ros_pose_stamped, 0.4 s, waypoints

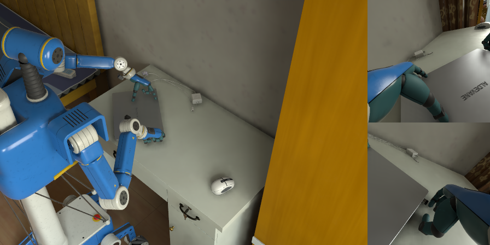R 462 -160 -1, 13 17 -98, 85 -52 2, 12, tips 17 28 107, 17 66 108, 7 43 74. L 619 80 26, -24 -34 -91, -77 63 -3, 73, tips 17 14 121, 15 -104 124, 6 -44 75. Base. Camera -416 -1240 1523, 50 50 -71, 70 -71 -1
right_pose: {position: {x: 0.4616, y: -0.1599, z: -0.0009}, orientation: {x: -0.868, y: -0.486, z: -0.096, w: 0.042}}
right_gripper: {position: 0.0118}
right_thumb: {thumb_x: 0.0172, thumb_y: 0.0275, thumb_z: 0.1066}
right_index: {index_x: 0.0175, index_y: 0.0657, index_z: 0.1081}
right_middle: {middle_x: 0.0066, middle_y: 0.0431, middle_z: 0.0736}
left_pose: {position: {x: 0.6189, y: 0.0803, z: 0.0261}, orientation: {x: 0.416, y: -0.884, z: 0.104, w: 0.187}}
left_gripper: {position: 0.0729}
left_thumb: {thumb_x: 0.0169, thumb_y: 0.0142, thumb_z: 0.1207}
left_index: {index_x: 0.0154, index_y: -0.1036, index_z: 0.1238}
left_middle: {middle_x: 0.0062, middle_y: -0.0437, middle_z: 0.0748}
base: {forward: 0.0000, left: 0.0000, turn_left: 0.000}

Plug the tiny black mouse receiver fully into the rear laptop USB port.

right_pose: {position: {x: 0.4693, y: -0.1536, z: -0.0024}, orientation: {x: -0.868, y: -0.486, z: -0.091, w: 0.042}}
right_gripper: {position: 0.0126}
right_thumb: {thumb_x: 0.0172, thumb_y: 0.0276, thumb_z: 0.1066}
right_index: {index_x: 0.0175, index_y: 0.0655, index_z: 0.1081}
right_middle: {middle_x: 0.0066, middle_y: 0.0438, middle_z: 0.0731}
left_pose: {position: {x: 0.6145, y: 0.0838, z: 0.0111}, orientation: {x: 0.420, y: -0.882, z: 0.091, w: 0.192}}
left_gripper: {position: 0.0583}
left_thumb: {thumb_x: 0.0129, thumb_y: 0.0060, thumb_z: 0.1227}
left_index: {index_x: 0.0141, index_y: -0.0897, index_z: 0.1271}
left_middle: {middle_x: 0.0058, middle_y: -0.0432, middle_z: 0.0757}
base: {forward: -0.0001, left: 0.0002, turn_left: 0.000}
